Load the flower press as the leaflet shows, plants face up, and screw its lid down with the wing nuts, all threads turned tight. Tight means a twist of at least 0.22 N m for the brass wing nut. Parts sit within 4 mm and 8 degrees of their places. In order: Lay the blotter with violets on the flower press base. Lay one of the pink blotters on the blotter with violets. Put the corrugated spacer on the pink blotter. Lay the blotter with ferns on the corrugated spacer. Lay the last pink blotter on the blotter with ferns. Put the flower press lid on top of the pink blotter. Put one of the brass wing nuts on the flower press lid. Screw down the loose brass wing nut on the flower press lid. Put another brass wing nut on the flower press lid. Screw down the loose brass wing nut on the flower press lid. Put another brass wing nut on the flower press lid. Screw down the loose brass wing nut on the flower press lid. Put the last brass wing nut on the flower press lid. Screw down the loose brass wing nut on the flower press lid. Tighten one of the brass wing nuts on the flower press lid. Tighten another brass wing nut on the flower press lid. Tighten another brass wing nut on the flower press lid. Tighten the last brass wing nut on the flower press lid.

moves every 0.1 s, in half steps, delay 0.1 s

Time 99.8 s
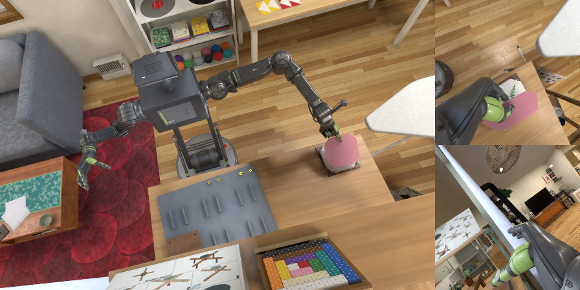C565 R332750335578508439444467424096t515488623i521606624m504606625r487607622l472604602e313815428 L609806387551553432499421438000t517459624i516447625m506455563r490457556l478459551e540743461

hold
Lt500486495
hold
L495496497
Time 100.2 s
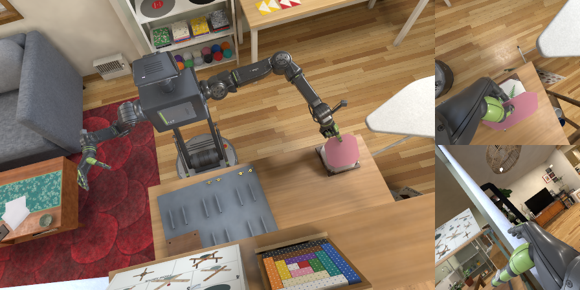C565 R332750335578508439444467424096t515488623i521606624m504606625r487607622l472604602e313815428 L609806387551553432500421438000t517460624i516447625m506455563r490457556l478459551e540743461

hold
hold
hold
L498496499498494503500
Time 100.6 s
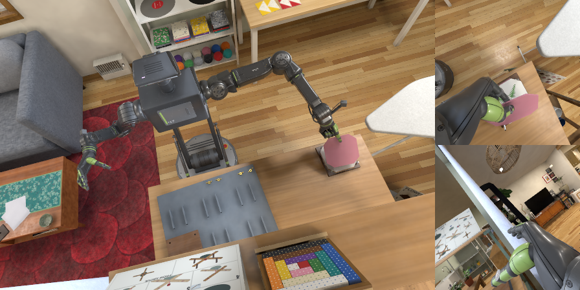C565 R332750335578508439444467424096t515488623i521606624m504606625r487607622l472604602e313815428 L609806386551553432500421438000t516459624i516447625m506455563r490457556l478459551e540743461

L498494499497490510500
L499494497495486513500
L499496497492486514500
L498508499494488510500
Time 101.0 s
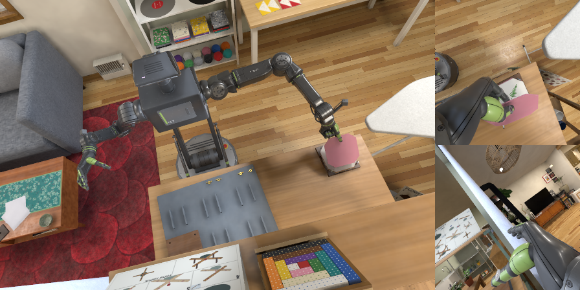C565 R332750335578508439444467424096t515488623i521606624m504606625r487607622l472604602e313815428 L609806386552555435510420441000t516460624i516447625m506455563r490457556l478459551e540745460

L500516500497492505500
L498528499
L498534499499500502500
L499536502495500504500
